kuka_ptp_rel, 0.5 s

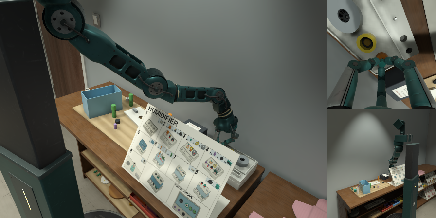R joints 46 44 38 -23 -52 -138, 457 -425 85, 1 7 -100, -20 98 6, 15, tips 0 -14 151, 15 8 151, -14 8 152. Torso joints 758. Base. Camera -391 -585 752, 75 40 -52, 50 -87 5

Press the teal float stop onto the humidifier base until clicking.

PTP_REL {A1 0.06, A2 -0.45, A3 1.50, A4 0.34, A5 -0.96, A6 -0.57}
GRIP(36.6)
SET_thumb({thumb_x 0.0, thumb_y -12.6, thumb_z 1.7})
SET_index({index_x 10.3, index_y 6.1, index_z 1.8})
SET_middle({middle_x -9.5, middle_y 6.5, middle_z 1.3})
